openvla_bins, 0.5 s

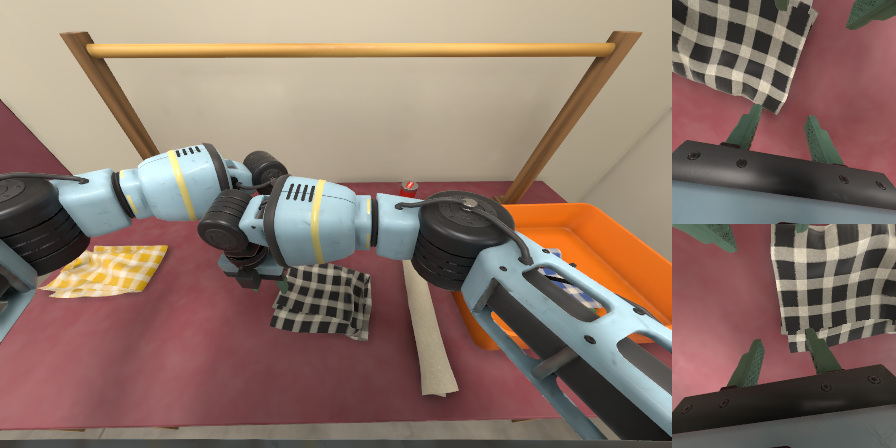R -144 135 486, 6 67 74, 99 5 -12, 53. L -123 59 568, 6 75 65, -99 -4 14, 56. Base. Head 0 45. Camera 1313, 0 -71 -70

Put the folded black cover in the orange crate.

137 157 149 129 143 135 124 145 159 144 124 142 137 123 128 128 128 128 128
